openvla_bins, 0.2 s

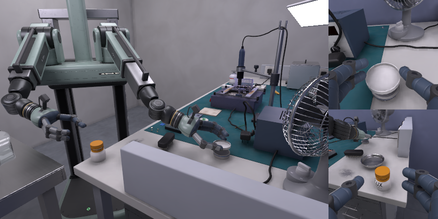R -298 66 670, 92 35 -17, -28 31 -91, 61, tips 0 -40 145, 12 38 146, -12 38 146. L 186 105 672, 87 43 -26, -45 44 -78, 50, tips 0 34 145, 12 -31 146, -12 -35 146. Camera 1174, -2 -95 -32

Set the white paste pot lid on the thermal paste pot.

128 128 128 128 128 128 123 128 128 128 128 128 128 128 128 128 128 136 131 128 128 128 72 128 128 128 128 128 128 128 128 128
